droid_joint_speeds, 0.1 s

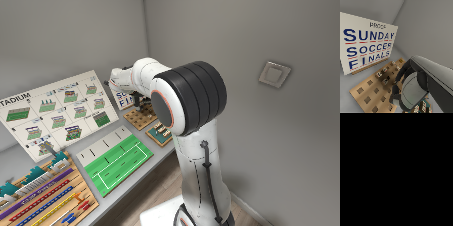R joints -12 14 104 -59 60 71, 656 20 68, 0 0 -100, 64 -76 0, 5, tips 24 47 155, 26 85 156, 9 62 105, -14 57 94, -31 55 84. Torso joints 370. Camera 17 125 637, 66 -28 -70, -38 -92 0

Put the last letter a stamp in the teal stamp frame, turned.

[-0.11, 0.41, -0.47, -0.18, 0.63, 0.27, 0.96, 0.000, 0.000, 0.000, 0.000, 0.000, 0.000, 0.000, 0.000, 0.000, 0.000, 0.000, 0.000, 0.000, 0.000, 0.000, 0.000]
